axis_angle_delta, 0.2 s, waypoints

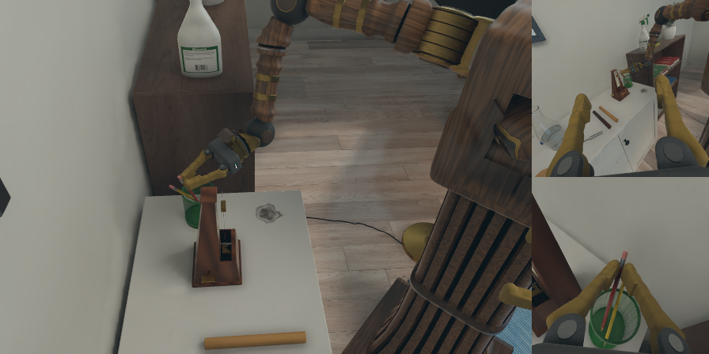R 463 -592 153, 95 -20 -22, -21 -98 1, 5. L 416 41 371, 4 -100 -5, -100 -4 4, 100. Camera 897 -5 837, -56 -46 -68, -65 76 2

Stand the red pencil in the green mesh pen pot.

right position: -0.3 0.1 -1.1; rotation: 0.52 0.78 0.36 1.1; gripper: 0.6
left position: 0.0 0.1 -0.1; rotation: 0.94 -0.27 0.21 0.4
